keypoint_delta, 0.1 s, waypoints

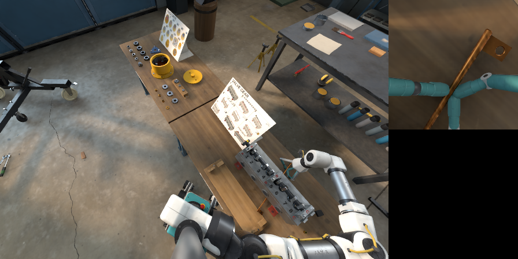R 609 1016 190, -1 100 -2, 71 0 -70, 3, tips 0 -12 166, 5 4 167, -4 4 167. Base. Camera 1010, -1 90 44, 100 1 0

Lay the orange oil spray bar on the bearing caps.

R555499555501501497495501503t500507496i492494495m508495495 B500499501
